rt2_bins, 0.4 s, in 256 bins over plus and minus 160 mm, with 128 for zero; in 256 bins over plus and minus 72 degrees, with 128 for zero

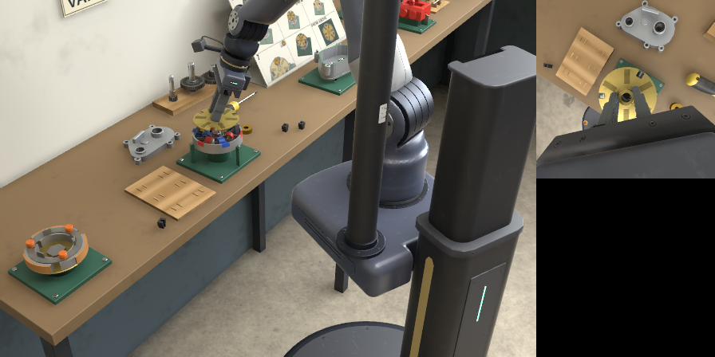R 437 203 130, 12 35 -93, 94 -33 0, 27. Base. Camera -786 745 894, 71 -39 -58, -49 -87 -1

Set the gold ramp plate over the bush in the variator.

0 128 128 120 128 128 128 255 128 128 128
